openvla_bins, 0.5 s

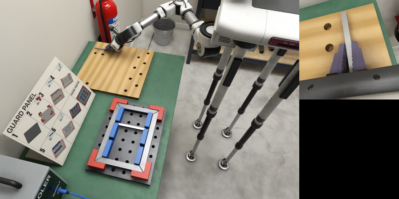R -274 -331 1412, -71 25 65, 24 -79 56, 12. Base. Camera 999, 0 -58 -82

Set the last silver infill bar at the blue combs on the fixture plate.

129 112 103 128 128 128 0 128 128 128
